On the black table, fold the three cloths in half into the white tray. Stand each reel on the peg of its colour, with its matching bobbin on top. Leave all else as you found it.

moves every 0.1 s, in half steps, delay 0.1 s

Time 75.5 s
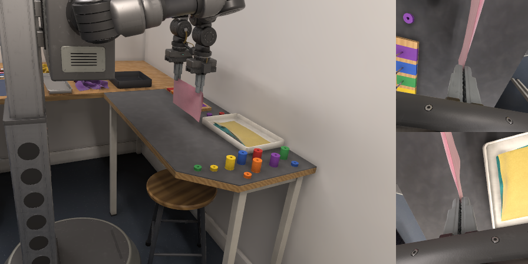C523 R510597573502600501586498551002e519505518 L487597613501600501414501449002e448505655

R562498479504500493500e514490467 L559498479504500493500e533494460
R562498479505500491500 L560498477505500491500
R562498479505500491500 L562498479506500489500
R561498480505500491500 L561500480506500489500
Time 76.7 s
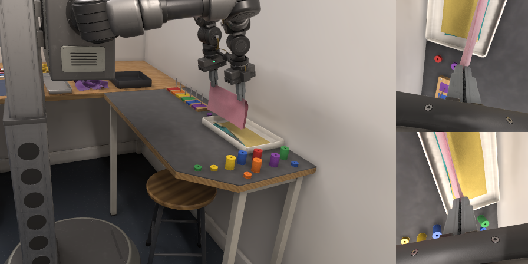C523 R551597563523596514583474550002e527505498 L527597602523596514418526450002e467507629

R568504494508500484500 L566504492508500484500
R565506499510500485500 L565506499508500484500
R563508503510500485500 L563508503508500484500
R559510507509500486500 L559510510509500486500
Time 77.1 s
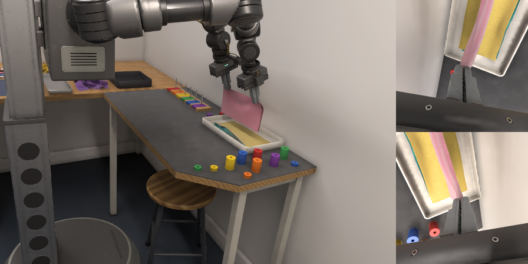C523 R565598562533592520579462548002e529508494 L542598601533592520421538452002e471511619

R558512514509500486500 L558514514509500486500
R553518518507500488500 L553518518509500486500
R547518518507500488500 L547518518507500488500
R539518519506500489500 L540518518505500491500
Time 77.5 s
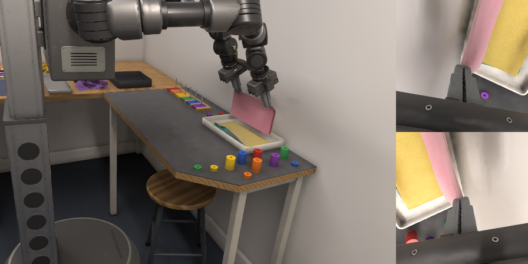C523 R578601565541588525575452545002e530514494 L554601604541588525425548455002e474516612

R528514516504500493500 L530514517504500493500
R518510510501500496500 L520510511502500494500
R512504507501500496500 L512506507
hold
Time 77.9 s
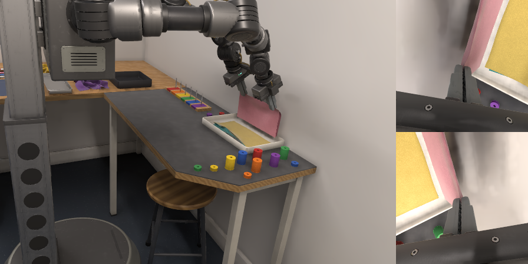C523 R583604568545585527573448544002e529518497 L560604607545585527427553456002e475522609

hold
hold
hold
hold
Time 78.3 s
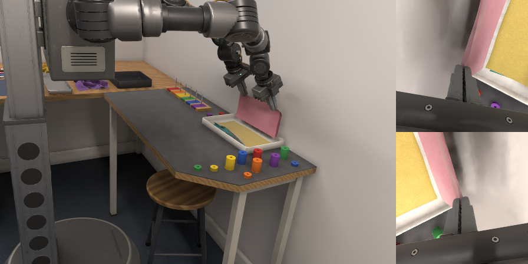C523 R584604568546585527572447544002e529519498 L560604607545585527428553456002e475522608

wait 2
R500504500 L500504500
R498508499 L498510499
R496516499e499502502 L497516497
R493522496 L494520498
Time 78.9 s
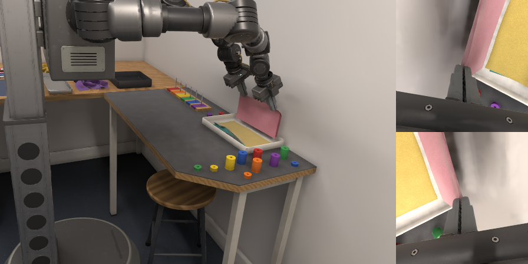C523 R584605568546585527572447544002e529520498 L560605607545585527427553456002e475523608

R488522493 L485522493
R480520489 L479520488
R474516484 L476518485
R473518483 L473518483
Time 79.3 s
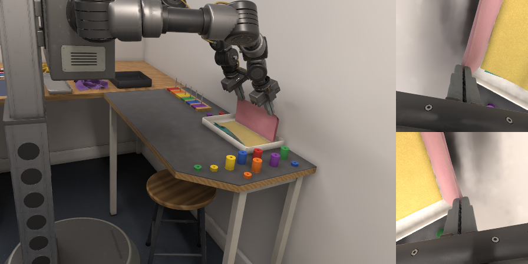C523 R581610567546585527572447544002e529521497 L557610606545585527428553456002e475525610

R474518484502500501500 L473518483
R473520486 L475518487
R475520487 L476520488
R476522485 L475520487
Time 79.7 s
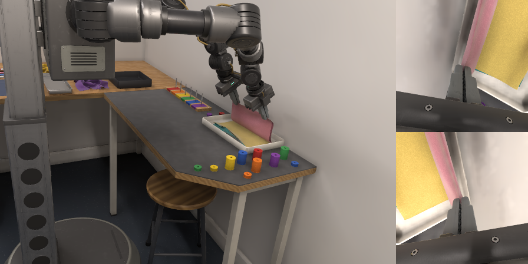C523 R575613563545585528572447544002e531522492 L552614602545585527428553456002e474526612

R476522485 L476520485
R476522485 L476522485
R477522487 L476524485
R477524487e502504494 L479524488
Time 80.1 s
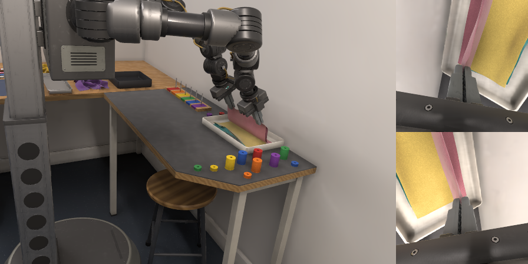C523 R570618560545585528572447544002e531525489 L546618599545585527428553456002e474528613

R479524488e502506494 L480524489
R479524488 L479526488
R479526488 L477526487
R479524488 L479524488
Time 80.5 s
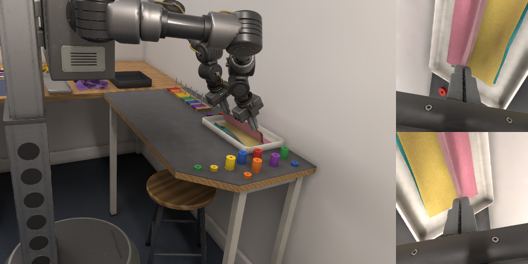C523 R566623557545585528572447544002e532527487 L542624596545585527428553456002e474531614

R479526488 L479524488
R479526488 L479524488
R482522490 L480522489
R485520490 L484520492e501508493
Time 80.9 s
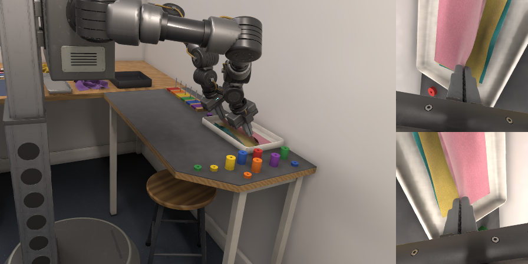C523 R561629554545585528572447544002e532531485 L537629594545585527428553456002e473535614

R488514493 L489514494
R493508496 L494508495
hold
L498502499
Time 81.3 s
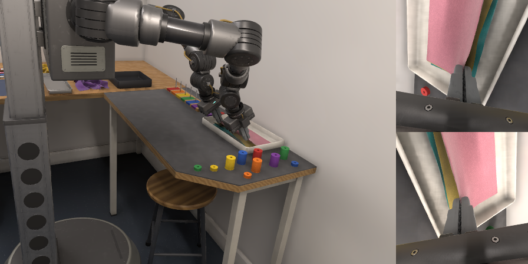C523 R559632553545585528573447544002e532533484 L535632592545585527428553456002e473536613

hold
hold
R500500500500500500516 L500498500500500500516
hold
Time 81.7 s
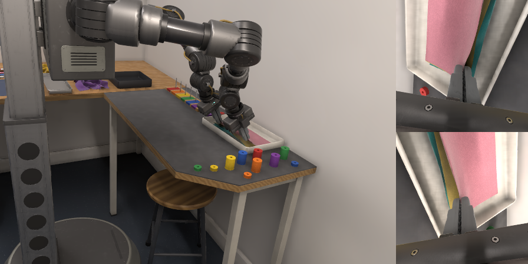C523 R559632553545585528573447544002e532533485 L535632592545585527428553456002e473537612

hold
hold
hold
R498498499
L497498500
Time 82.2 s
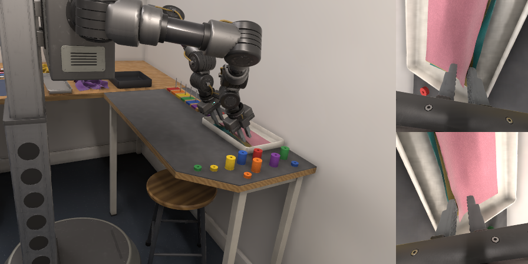C523 R559632553545585528573447544018e532533485 L535632592545585527427553456018e473536613

R497492497 L494492498
R493486496 L493486496
R488478493 L489480494
R485472490 L485472490
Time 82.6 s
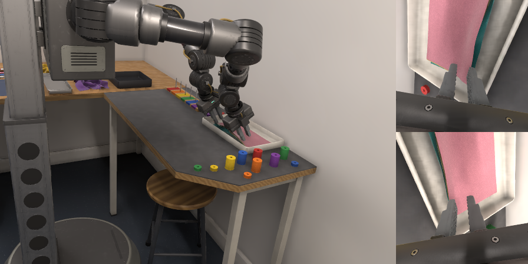C523 R558630552545585528572447544018e532532484 L534630591545585527427553456018e473535613

R479462488e499468492 L480462489
R476456485500500500503 L476456488500500500503
R479462488 L478462489
R485474493 L484472492
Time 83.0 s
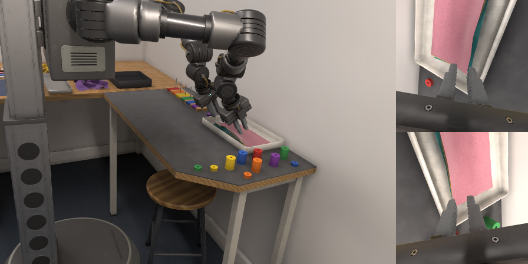C523 R553622549546584528572447544018e532526481 L529622589545585527428553456019e473530615

R493488496 L494486495
R498496499
hold
hold
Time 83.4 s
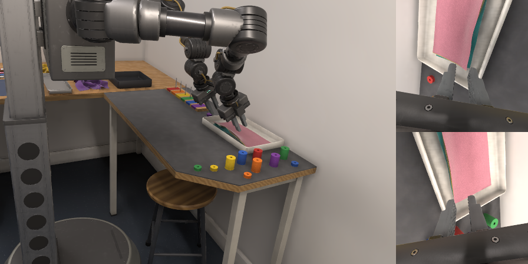C523 R552620549545585528572447544021e533523480 L528619588545585527428553456021e473528615

hold
hold
B500500498
B500500491
B500500481
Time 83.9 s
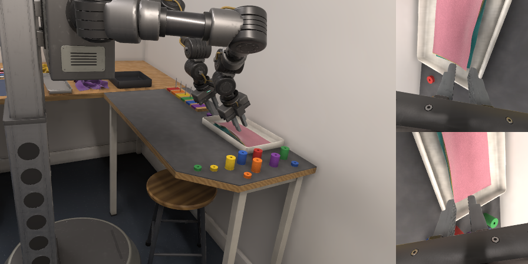C523 R552620548545585528573447544021e532523479 L528620588545585527427553456021e474528615

B500500471
R501500496 L501500496 B500500462
B500500453
R500500497 B500500445
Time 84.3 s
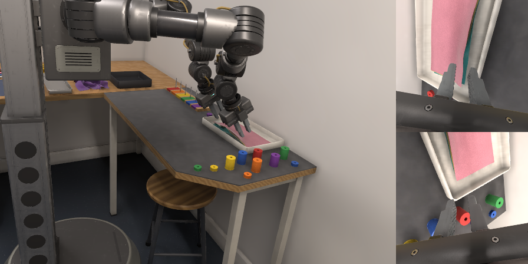C523 R554620533548585523576447536021e529523468 L534620574548585523423553463021e481528608

L500498497 B500500439
R498498499 B500500433
R498498499 B500500428
B500500425
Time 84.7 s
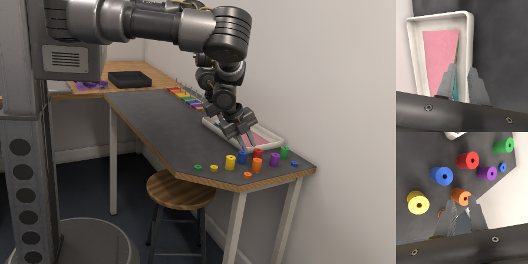C523 R553620502551585514582447521021e516523445 L541620546551585513418553478021e495528590

B500500421
R498500499 B500500419
B500500420
B500500421
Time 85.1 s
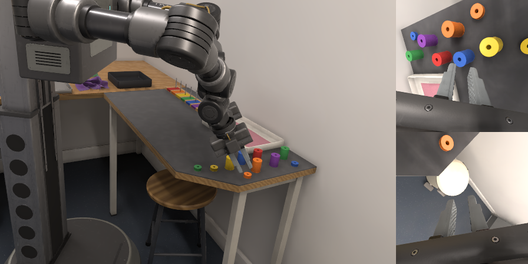C523 R543620464553585501585447501021e494523418 L543620511553585501415553499021e508528565

B500500422
B500500425
B500500430
B500500436
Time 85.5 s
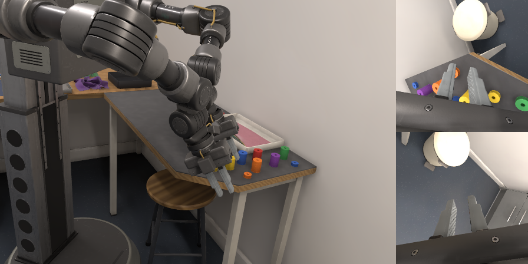C523 R526620432552585489583447482021e467523397 L536620477551585489417553518021e514528537

R500498503499500502500 B500500443
B500500451
R503498503 L500500503 B500500460
B500500468
